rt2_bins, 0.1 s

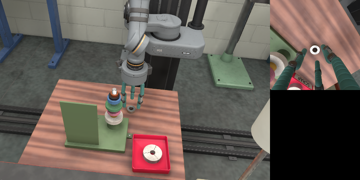R 422 -130 778, -1 0 -100, -100 -3 1, 55. Base. Camera 1136 -118 1499, -74 0 -67, -7 99 8

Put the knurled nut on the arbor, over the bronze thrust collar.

0 128 128 128 128 128 128 146 128 128 128
